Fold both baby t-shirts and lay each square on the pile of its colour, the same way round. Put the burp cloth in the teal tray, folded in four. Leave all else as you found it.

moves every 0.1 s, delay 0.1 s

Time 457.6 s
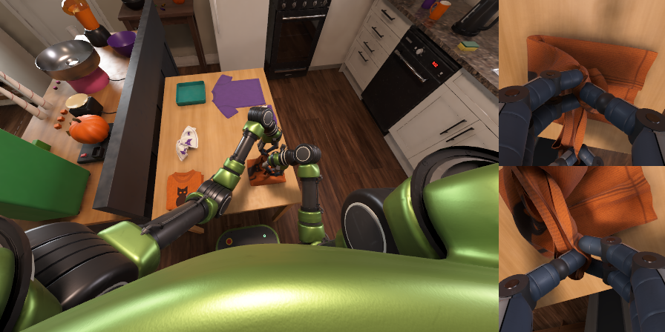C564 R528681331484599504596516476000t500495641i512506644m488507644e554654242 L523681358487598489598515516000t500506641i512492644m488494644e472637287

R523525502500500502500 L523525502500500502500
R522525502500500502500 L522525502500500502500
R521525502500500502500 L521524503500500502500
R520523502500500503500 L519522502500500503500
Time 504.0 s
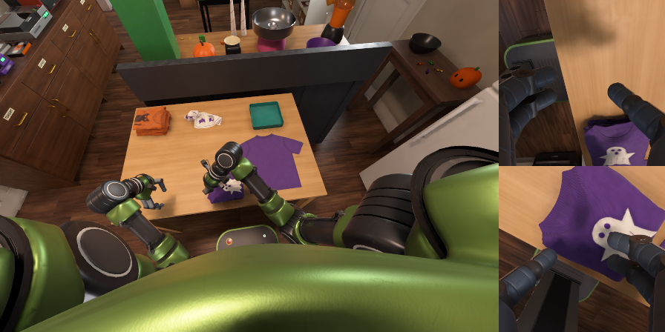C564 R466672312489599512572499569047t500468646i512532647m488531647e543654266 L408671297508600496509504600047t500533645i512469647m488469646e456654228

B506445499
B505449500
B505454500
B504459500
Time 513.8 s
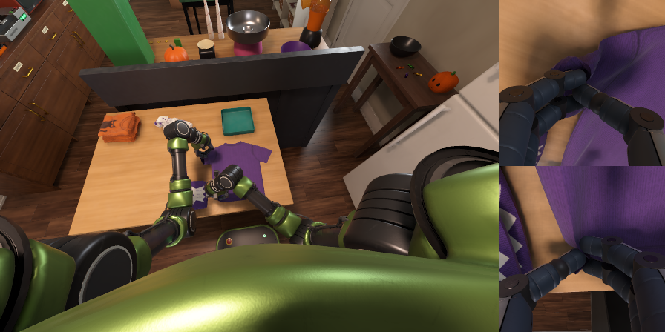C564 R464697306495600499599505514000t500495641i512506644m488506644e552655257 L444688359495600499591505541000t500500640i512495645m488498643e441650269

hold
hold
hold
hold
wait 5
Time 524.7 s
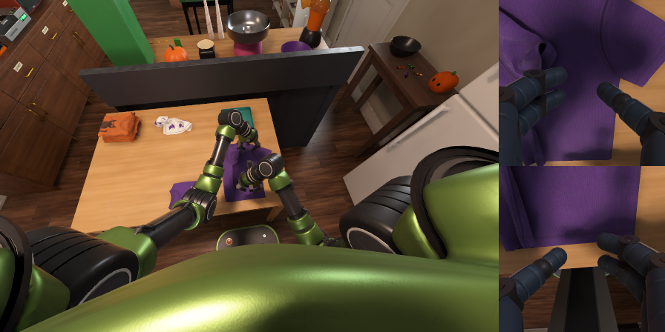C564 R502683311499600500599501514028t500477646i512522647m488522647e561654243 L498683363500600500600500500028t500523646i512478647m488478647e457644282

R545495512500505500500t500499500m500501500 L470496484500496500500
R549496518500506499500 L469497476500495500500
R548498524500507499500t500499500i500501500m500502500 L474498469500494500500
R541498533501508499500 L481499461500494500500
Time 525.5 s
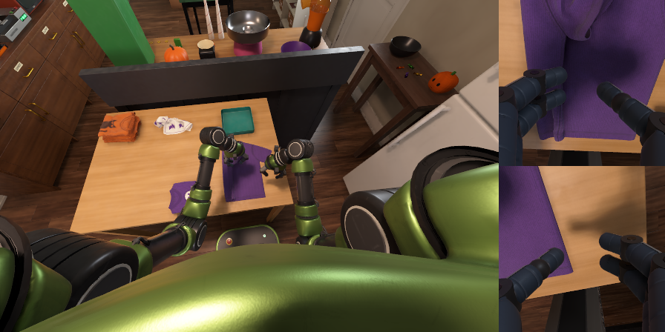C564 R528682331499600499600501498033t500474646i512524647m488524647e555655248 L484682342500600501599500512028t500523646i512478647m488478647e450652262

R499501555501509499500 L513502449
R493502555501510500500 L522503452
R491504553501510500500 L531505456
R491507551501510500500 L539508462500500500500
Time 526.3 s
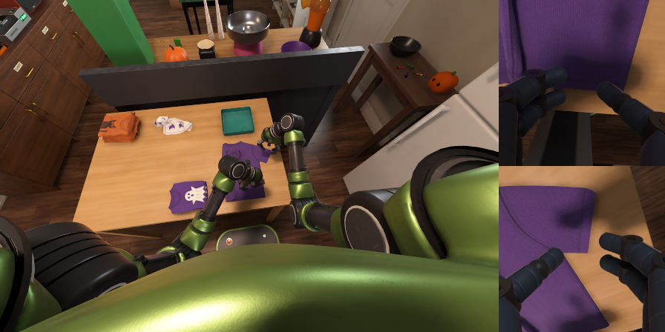C564 R524687368499600499597501475033t500474646i512524647m488524647e551652280 L507687314498600500599502514028t500523646i512478647m488478647e446655241

R496508512501503501500 L528508495500500500500
R497505505 L516505497
hold
hold
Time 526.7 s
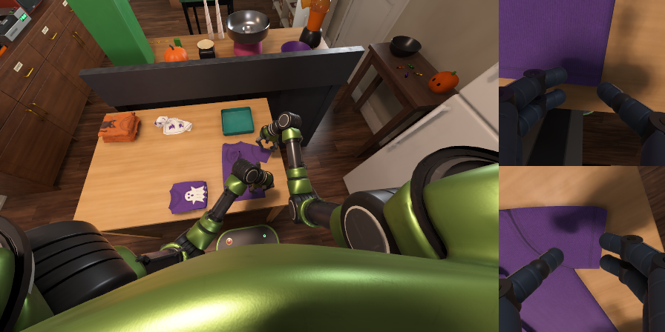C564 R523690371498600499596502472033t500474646i512524647m488524647e551651282 L514690313498600500599502514028t500523646i512478647m488478647e448655243

hold
R500504499 L500504499
R500509499 L500510499
R500517499 L500517498
R500521499 L500521498
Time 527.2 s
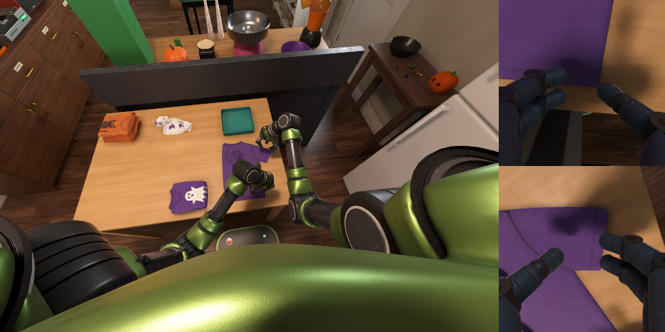C564 R523692371498600500596502472033t500474646i512524647m488524647e551652282 L514692313498600500599502514028t500523646i512478647m488478647e448655243

R499523499 L500522497
R499521499 L500522497
R499516499 L500517497
R500511499 L500512498
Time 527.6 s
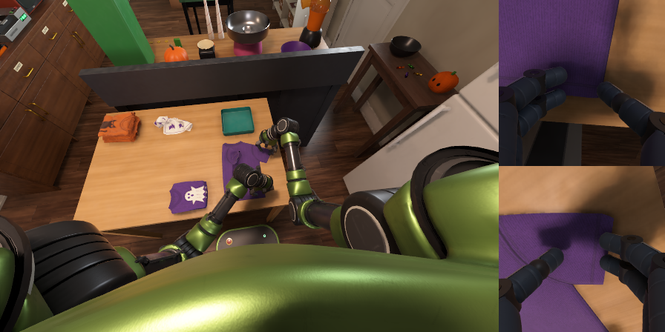C564 R523699371498600499596502472033t500474646i512524647m488524647e551652281 L514699312498600500599502514028t500523646i512478647m488478647e447655241

R500506500 L501506499
R500504499 L500504499
hold
Rm500501500
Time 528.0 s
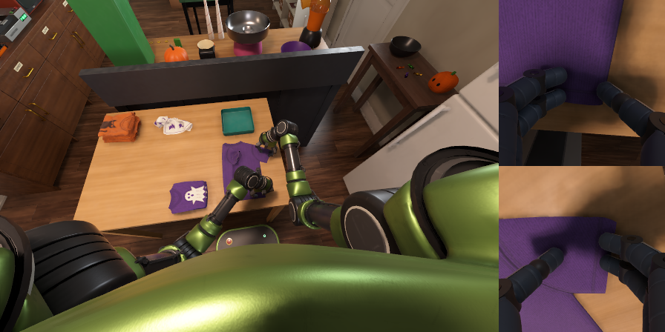C564 R523701371498600500596502472033t500474646i512524647m488524647e551652281 L514702312498600500599502514028t500523645i512478647m488478647e446655241

Rt500501499 L500501499
Ri500501500 Lt500501500
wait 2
R500502499t500499500 Lt500500501i500501500m500501500
Rt500505499i500496499m500496499 Lt500496499i500504499m500504499
Rt500512497i500491498m500491498 Lt500491497i500507498m500507498
Rt500518494i500487496m500486496 Lt500489497i500508498m500508498
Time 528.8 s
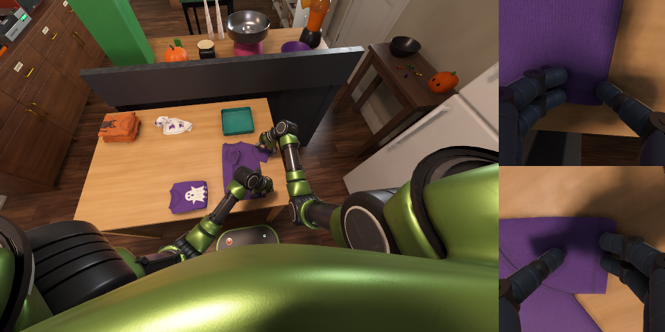C564 R523702371499600500596501472032t500475645i512524646m488524646e551652281 L514702312498600500599502514026t500522645i512479646m488479646e446655241

Ri500489497m500489497 Lt500494498m500505499
Rt500505499i500494500m500494500 Lt500499500i500502500m500502500
Rt500498502i500499501m500500501 Lt500501501m500500501
Rt500496503i500502502m500502502 Lt500502501
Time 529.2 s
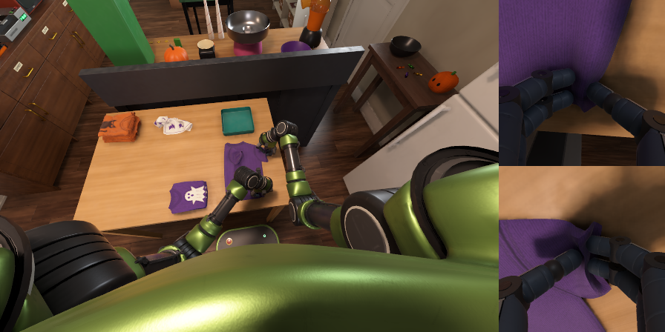C564 R523702371498600500596502472004t500491640i512512643m488511643e551652281 L514702312498600500599502514011t500514643i512485645m488485645e446655241

Rt500493503i500505502m500505502 Lt500503501i500498501m500498501
Rt500491503i500508502m500508502 Lt500505501i500497501m500497501
Rt500491503i500508503m500508503 Lt500505501i500496501m500496501
Rt500492502i500508502m500508502 Lt500504501i500496501m500496501
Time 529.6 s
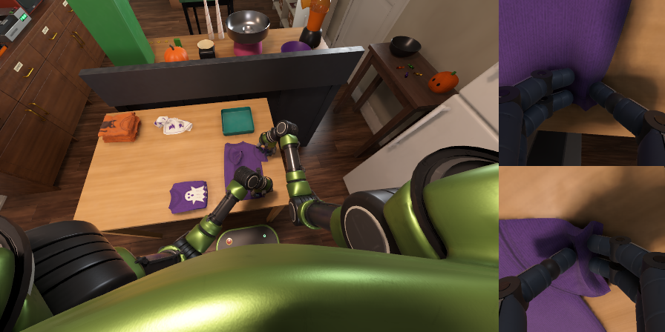C564 R523702371498600500596502472015t500483644i512516645m488515645e551652281 L514702312498600500599502514016t500517644i512484645m488484646e446655241

Rt500494502i500507502m500507502 Lt500502501m500496501
Rt500499500i500503501m500503501 Lt500499500i500500501m500500501
Rt500503499i500499500m500499500 Lt500493498i500505499m500506499
Rt500508498i500495499m500495499 Lt500487495i500510497m500510497
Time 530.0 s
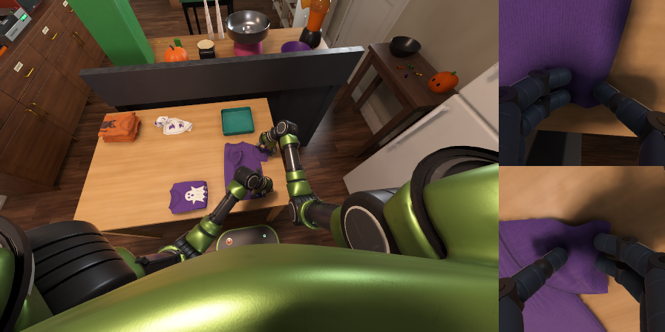C564 R523702371498600500596502472023t500479645i512519646m488519646e551652281 L514702312498600500599502514017t500518644i512483646m488483646e446655241

Rt500511496i500492498m500492498 Lt500487495i500511496m500511496
Rt500516494i500488496m500488496 Lt500490496i500509497m500509497
Rt500514494i500488496m500488496 Lt500496499i500504499m500505499
Rt500511495i500490497m500490497 Li500503500
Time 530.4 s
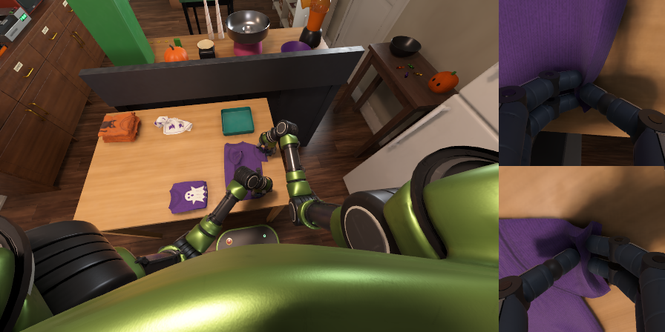C564 R523702371498600500596502472000t500494640i512509643m488508643e551652281 L514702312498600500599502514000t500506640i512492643m488493643e446655241

Rt500506499i500494499m500494499 Lt500499501i500502500m500502500
Lt500496499i500504499m500504499
hold
Rt500508496i500492497m500492497 Lt500492497i500507498m500507498
Rt500508497i500492498m500493498 Lt500493497
Rt500512494i500489496m500489496 Lt500487494i500511496m500512495
Rt500513493i500488495m500488495 Li500511495
Rt500518489i500484492m500484492 Lt500482490i500515493m500516492
Rt500519489i500483492m500484492 Lt500481489i500517492m500517492
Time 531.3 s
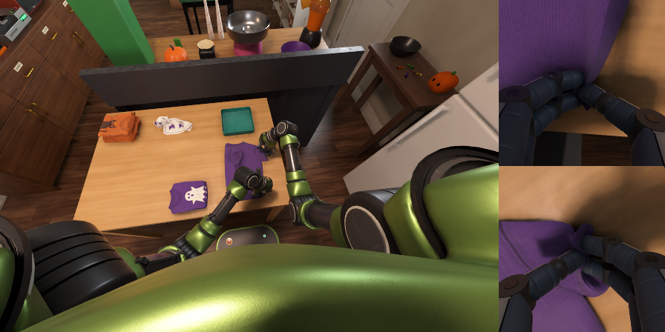C564 R523702371498600500596502472000t500495642i512507644m488506644e551652281 L514702312498600500599502514000t500505641i512494644m488495644e446655241

Rm500484492 Lm500517491
Rm500484492 Lt500481488m500517491
Li500517491
hold
Rt500520489
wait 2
R499495499t500520488i500482491m500483491 L500499499
R499491498500498500500 L500497499
R498484498500496500500 L500495499
R496479497500495500500 L499493499m500517491
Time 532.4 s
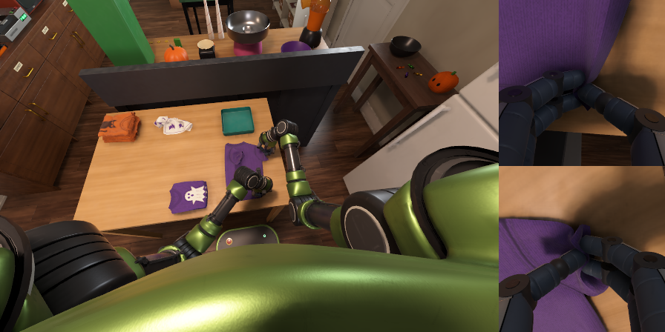C564 R523700371498600500596502474000t500495642i512507644m488506644e551652281 L514702312498600500599502514000t500505641i512495644m488495644e446655241

R494476497500494499500 L499492499500500499500
R492477497500494498500 L498492499500500498500
R490479497501493497500 L498493499500500497500
R489482497501493496500 L497494499501500496500
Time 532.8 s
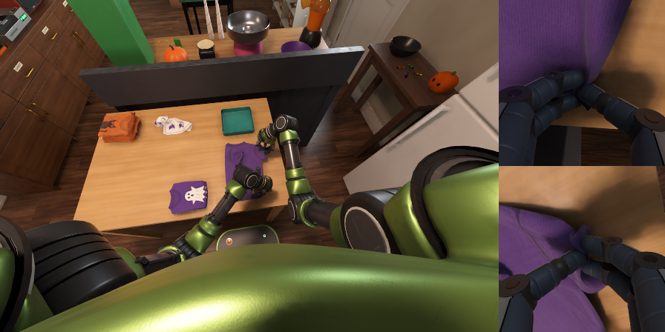C564 R520692370500600500598500481000t500495642i512507644m488506644e550651283 L514699312500600500599500513000t500505641i512495644m488495644e446655240

R490485497501494495500 L497496499501500496500
R492489497500496496500 L498497499501500496500
R495493498
hold
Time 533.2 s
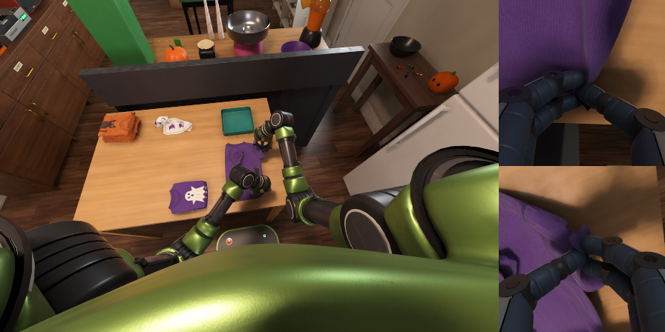C564 R517688369505600501599496487000t500495642i512507644m488506644e549651284 L514698312504600501599496514000t500505641i512495644m488495644e445655239

L500500499
hold
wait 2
R495496498500497499500 L498498499500500499500
R489493496500494498500 L497497499500500498500
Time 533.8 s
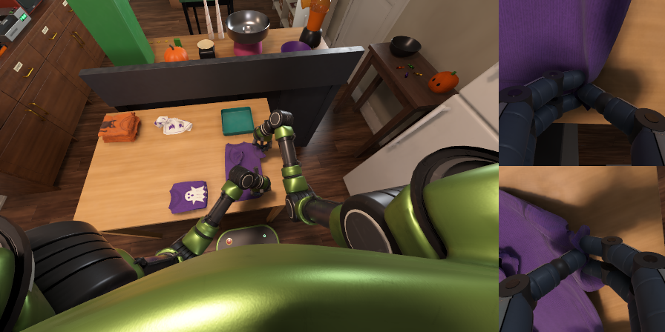C564 R517688369505600500599495487000t500495642i512507644m488506644e548651284 L514698312505600501599495514000t500505641i512495644m488495644e445655239

R482489495500491496500 L495496498500500497500
R476487494500489495500 L493496498501500496500
R472488493500487495500 L491496498501500495500
R470491493499486495500 L490497498501500494500
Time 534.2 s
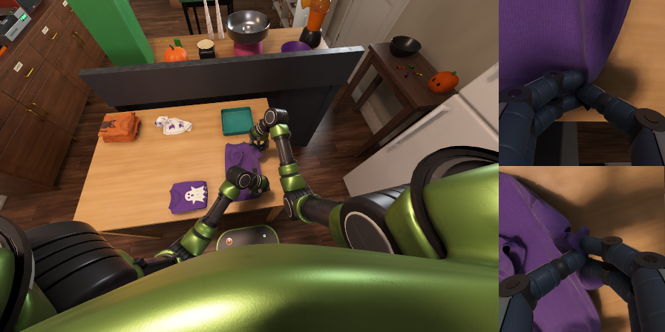C564 R512685368508600501600492496000t500495642i512507644m488506644e546650286 L512697311508600501599492514000t500505641i512495644m488495644e444655237

R469496493499486495500 L489498498501500494500
R469500494498486495500 L489500498501500493500
R469504494499487495500 L489501498501500493500
R470507494498487494500 L489501498501500492500
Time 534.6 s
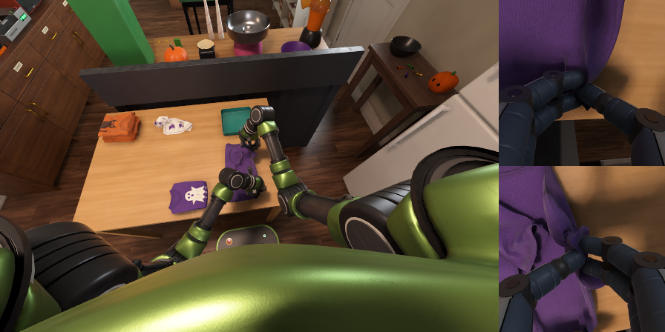C564 R500683366515599502598485515000t500495642i512507644m488506644e540648290 L508696311517599502598483513000t500505641i512495644m488495644e441655231

R471510494499488495500 L489502497501500492500
R472513495498489495500 L489502497501500491500
R473516495499489495500 L489503498501500492500
R475518495498490495500 L490504498501500492500
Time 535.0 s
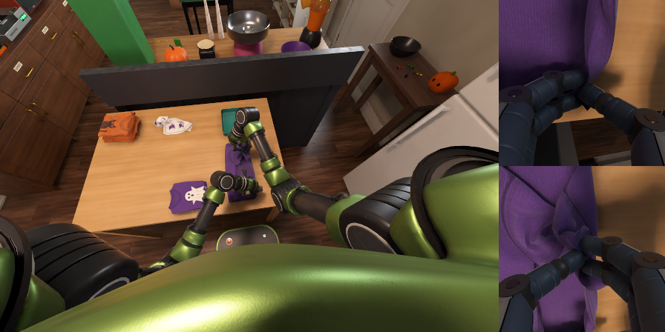C564 R492686364521598503594479528000t500495642i512507644m488505644e535646292 L505697310525597503596475513000t500505641i512495644m488495644e440654227

R479519496499491495500 L492505498501500493500
R483520496499493496500 L494505498501500494500
R487517497499495497500 L496504499501500495500
R491513497499496498500 L497504499501500496500
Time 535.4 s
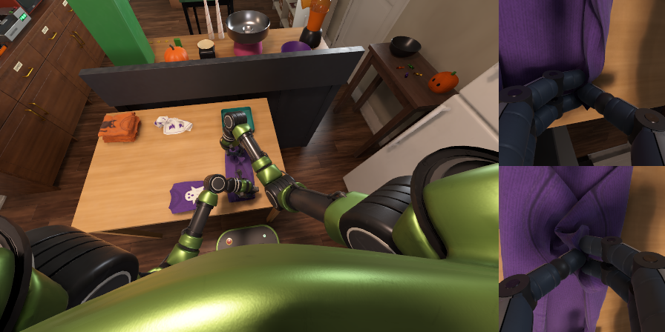C564 R483694363527596504588473539000t500495642i512506644m488505644e529643295 L502698310535594505593465513000t500505641i512495644m488495644e440654223

R495507498
hold
hold
hold
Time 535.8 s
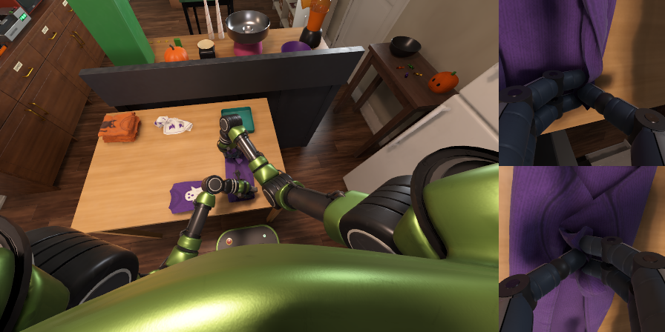C564 R481697363529596504587473542000t500495642i512506644m488505644e528642296 L502699310537593505592463512000t500505641i512495644m488495644e440654222

hold
hold
R501499500 L501500499
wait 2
R501500499500500502500t500517490i500485493m500485493 L501500499499500503500t500483491i500515493m500515493
R501501499500500504500t500507496i500493497m500494497 L501500499499500507500t500493497i500506497m500506497
R500501498500500506500t500495502i500503501m500504501 L501499499499500509500t500505503i500496501m500496501
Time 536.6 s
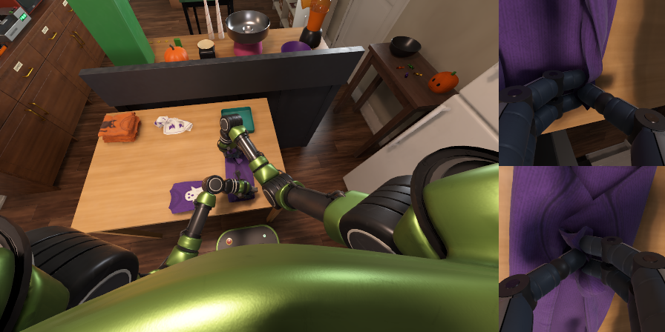C564 R482697363527596504587474542000t500495642i512507644m488506644e529643295 L502700310534594504593466513000t500505641i512494644m488495644e440654223

R497501498499500507500t500488504i500509503m500510503 L500499499499500510500t500511504i500491502m500491502
R495502497499500507500t500486504i500511502m500512502 L497500499499500510500t500512504i500490502m500490502
R492502496499500507500m500509502 L496500499499500510500t500510503i500492502m500491502
R490502495499500507500t500494501i500507501m500507501 L494500499499500510500t500505501i500495501m500495501
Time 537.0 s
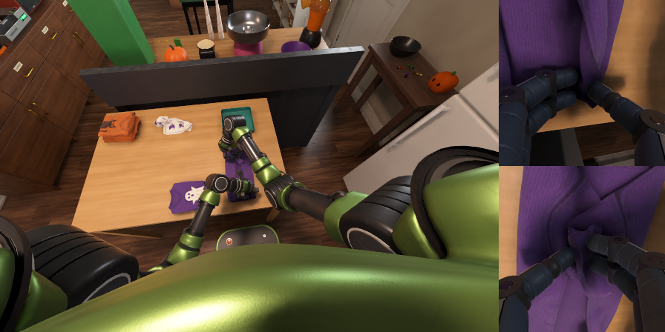C564 R480698362519598502589482542016t500482645i512516646m488516646e530644295 L501700310523597503596477513014t500516645i512485646m488485646e440654225

R489501495499500507500t500496500i500504500m500504500 L494500498499500509500t500503500i500497500m500497500
R488501494499500506500i500503500m500503500 L492500498499500508500
R487501494500500505500t500497500i500503500m500503500 L492500498499500506500t500502500i500498500m500498500
R486501494500500504500 L492499498499500506500
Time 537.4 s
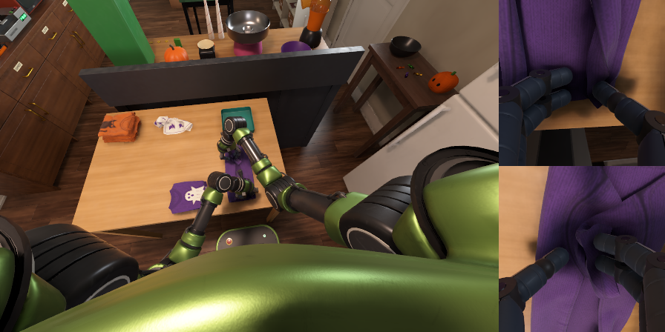C564 R476698361512599501590488542024t500479646i512520647m488520647e531644294 L498700309514599502598486513019t500519646i512483646m488483647e440654227

R486500494500500503500 L492499498500500505500t500501500
R486500494 L492499498
R486499494 L492499498
R486496495 L492495498
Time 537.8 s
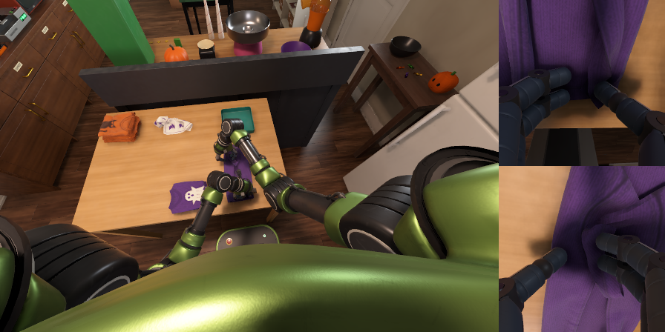C564 R470699358509600501590491542027t500477646i512522647m488522647e529644293 L495700309509600502599491513021t500520646i512482647m488482647e440654226

R487491496500500501500 L491489498
R490485498500501501500 L488482498499499501500
R495481498500503501500 L484477497499498501500
R499478499500505502500 L480475496499495503500
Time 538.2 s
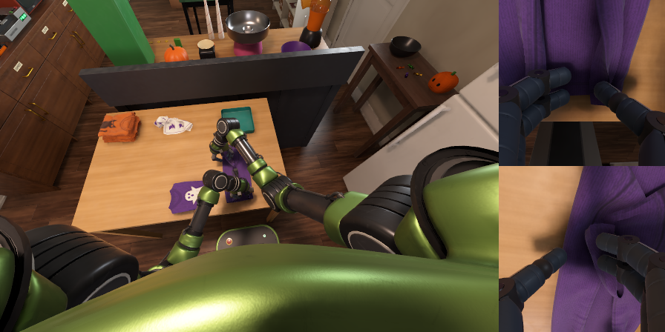C564 R466694358508600501591492541027t500477646i512522647m488522647e528643294 L491695308508600501599492514021t500520646i512482647m488482647e440654225

R502477499500508504500 L478475496499493504500
R504477500500511505500 L478476496499491505500
R505479500500513505500 L480479497499490505500
R505483500500511505500 L483484497499491505500
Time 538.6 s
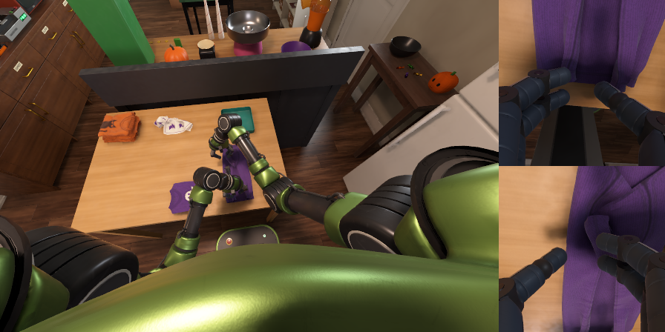C564 R467687358503600501595497530027t500477646i512522647m488522647e530645292 L483686307504600501597496524021t500520646i512482647m488482647e440654223

R505487499500509504500 L487490498499492504500
L493494498
hold
hold
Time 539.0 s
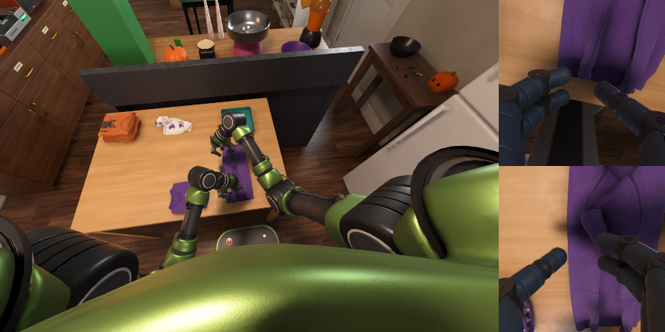C564 R468684358500600500597500522027t500477646i512522647m488522647e531646291 L479684307500600500595500531021t500520646i512482647m488482647e440654222

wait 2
L500500499
L499500499 B500499500
L497500499 B500498500
L497499499 B500496500
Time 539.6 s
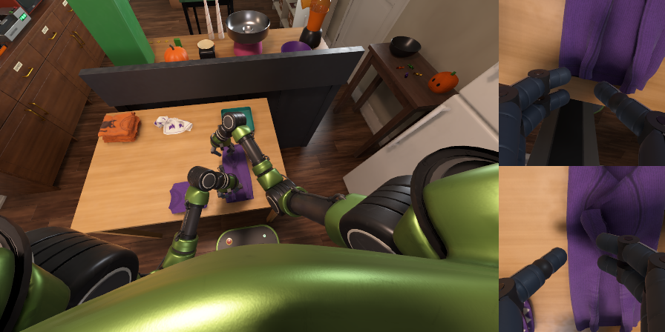C564 R468684358500600500597500522027t500477646i512522647m488522647e532646291 L479684307500600500595500531021t500520646i512482647m488482647e441654222

L496499499 B500495500
L495499499 B499495500
L494500499 B499494500
L492500498 B499493500
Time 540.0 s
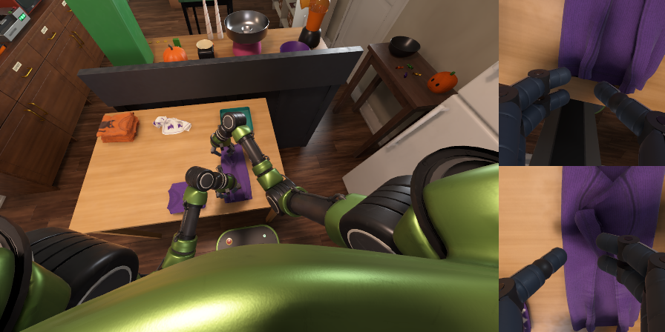C564 R468684358500600500597500522027t500477646i512522647m488522647e531646291 L477684307500600500595500531021t500520646i512482647m488482647e441654221

L491500498 B500492500
L491500499 B500492500
L490499499 B500491500
L490499499 B499491500
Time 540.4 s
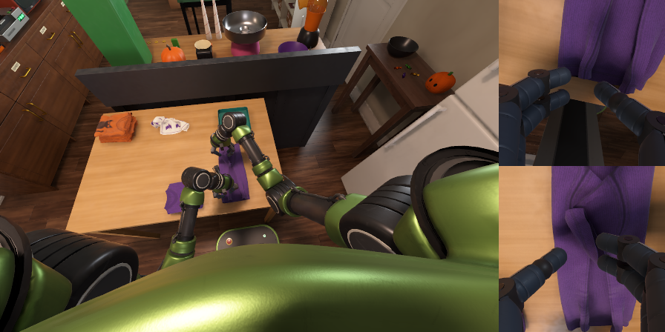C564 R468684358500600500597500522027t500477646i512522647m488522647e531646291 L474684306500600500595500531021t500520646i512482647m488482647e441653220

L489499498 B499490500
L488500497 B499490501
L487500497 B500489501
L487500498 B499489500
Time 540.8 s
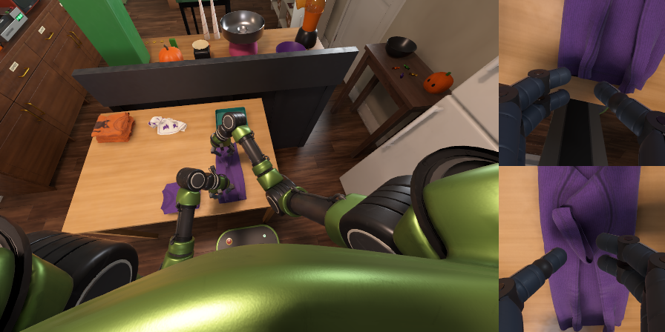C564 R468684358500600500597500522027t500477646i512522647m488522647e532646291 L469684306500600500595500531021t500520646i512482647m488482647e443653219

L488499499 B499489500
L488499499 B499489500
L487499498 B500489500
L487500498 B500489500
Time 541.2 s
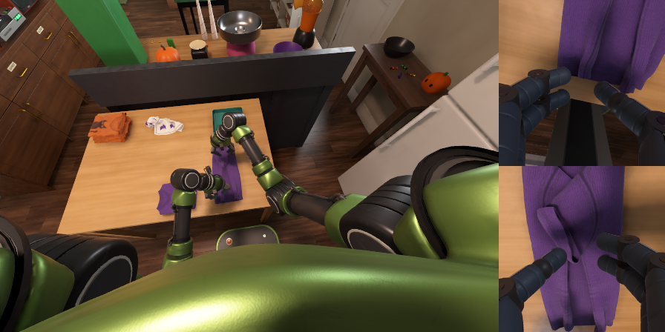C564 R468684358500600500597500522027t500477646i512522647m488522647e531646291 L465684306500600500595500531021t500520646i512482647m488482647e443653218

L488500498 B499490500
L488500498 B499490500
L488499498 B499490500
L489499498 B500490500
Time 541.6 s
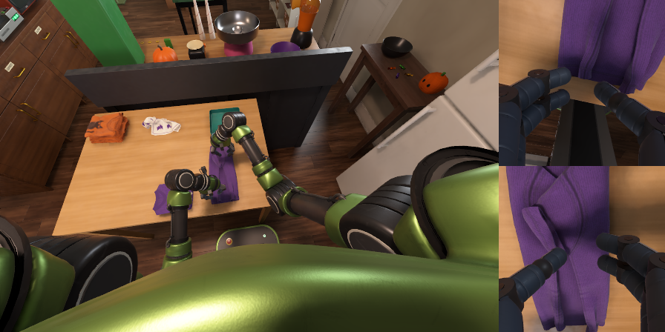C564 R468684358500600500597500522027t500477646i512522647m488522647e532646291 L460684305500600500595500531021t500520646i512482647m488482647e446653217

L490499499 B499491500
L490500499500500501500 B500492500
L490500499 B500493500
L491500498 B500493500
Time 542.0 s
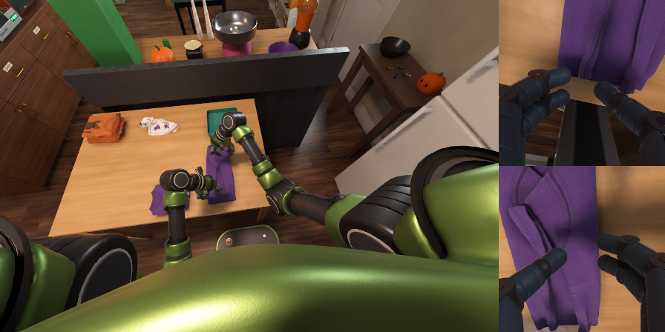C564 R468684358500600500597500522027t500477646i512522647m488522647e531646291 L457684305500600500595500531021t500520646i512482647m488482647e446653217

L493500498 B499494501
L495499498 B499495501
L496499498 B500496500
L496499499 B500496500
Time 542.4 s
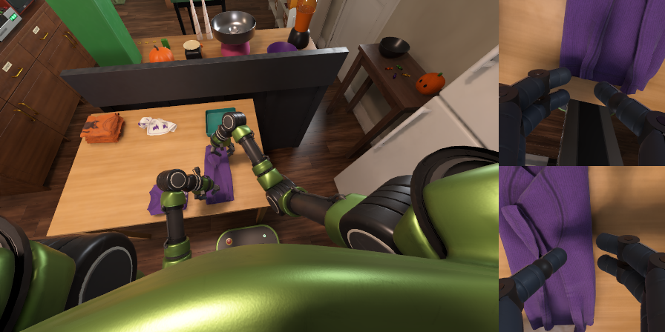C564 R468684358500600500597500522027t500477646i512522647m488522647e531646291 L454684305500600500595500531021t500520646i512482647m488482647e448653217

L497500499
L498500500
hold
hold
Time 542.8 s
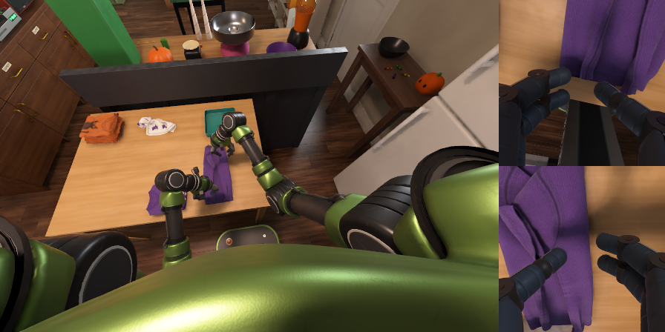C564 R468684358500600500597500522027t500477646i512522647m488522647e531646291 L453684305500600500595500531021t500520646i512482647m488482647e448653217

hold
hold
hold
hold
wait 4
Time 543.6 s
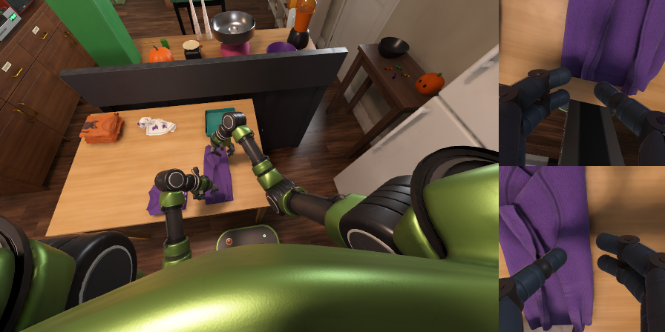C564 R468684358500600500597500522027t500477646i512522647m488522647e532646291 L453684305500600500595500531021t500520646i512482647m488482647e448653218

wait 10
R501500499
Re500495500 L501500499e500495499
Re501490499 Le500489497
Re501485498 Le501483496
Re501482498 Le501479495
Re501479498 L500501499e501477495
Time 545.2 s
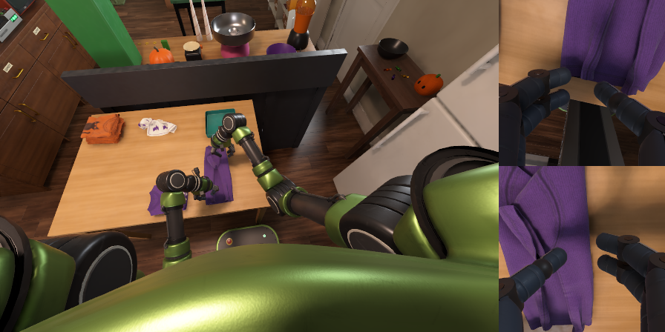C564 R468686358500600500597500522027t500477646i512522647m488522647e532646290 L453686305500600500595500531021t500520646i512482647m488482647e448653217

Re501478498 Le501476495
Re501479498 L500500499e501477496
Re501481499 Le500480497
R500499499e500485499 Le500484498
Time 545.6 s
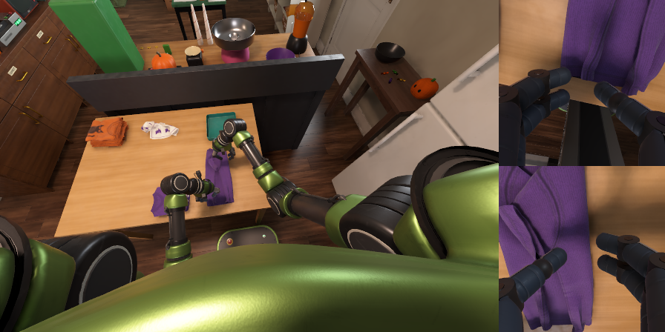C564 R468694358500600500597500522027t500477646i512522647m488522647e532646290 L453694305500600500595500531021t500520646i512482647m488482647e448652215

Re500489500 L501499499
hold
hold
hold
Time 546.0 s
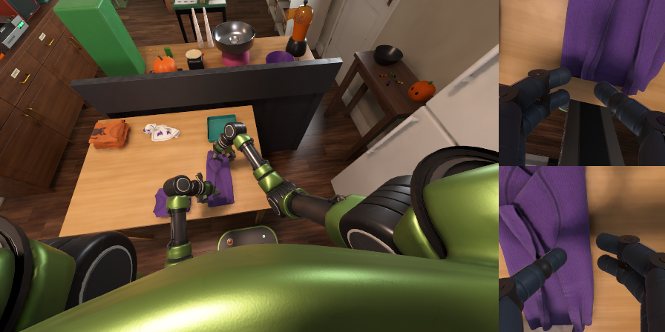C564 R468699358500600500597500522027t500477646i512522647m488522647e533647289 L453699305500600500595500531021t500520646i512482647m488482647e449652214

R501498498 L500499499500499500500i500499500m500499500
R504498492501497501500 L499499499500496499500
R507499483502493502500 L497499499500491499500t500501500i500498500m500498500
R511500472504488503500 L495500498500485498500i500499500m500499500
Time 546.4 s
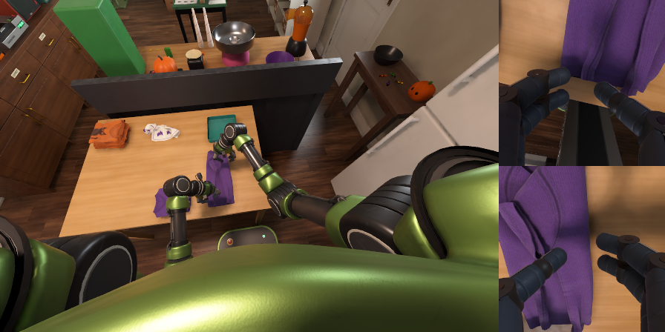C564 R469699356499600501597500524027t500477646i512522647m488522647e533647288 L453699305500600500594500533022t500520646i512481647m488481647e449652214

R513500464505484504500t500499500i500501500m500501500 L493500498500480498500t500502500i500498500m500498500
R514500460505482504500 L493501498500478497500i500499500m500499500
R513500459504481504500 L493501499500477497500i500498500m500498500
R510501460503480504500 L495502499500477497500t500501500i500499500m500499500
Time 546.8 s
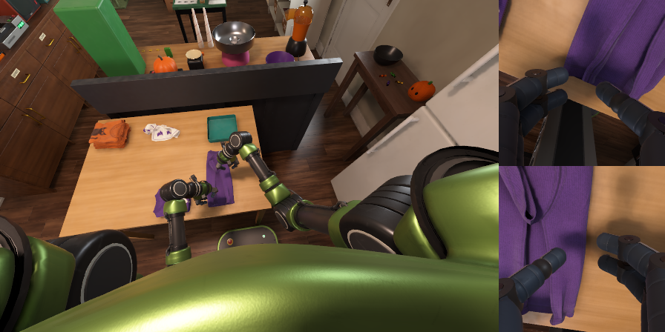C564 R473699345494600506591503542029t500476646i512522647m488523647e539651279 L450699304503600500584497554026t500522646i512479647m488479647e450651211

R509501461503480503500i500501500 L496502499500477497500t500501500i500498500m500498500
R507502461502479502500 L498502499500477498500t500501500i500499500m500499500
R506502462502479502500t500499500i500501500m500501500 L499503499499477498500t500502500i500498500m500498500
R504503462501478502500 L500503499499477498500i500499500m500499500
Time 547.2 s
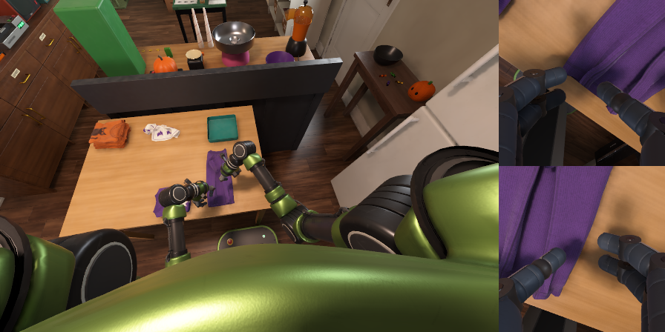C564 R476699330488599507575504565030t500476646i512523647m488523647e546654268 L449700304507600501563495578029t500523646i512477647m488477647e452649206

R503504462500477502500t500499500i500501500m500501500 L501504499499477497500t500502500i500498500m500499500
R501506463499477501500t500499500 L502505499499477497500i500499500m500499500
R499507465499477501500t500499500i500501500m500501500 L502505500499478498500i500499500
R498508468499478501500 L503506500498479498500m500499500
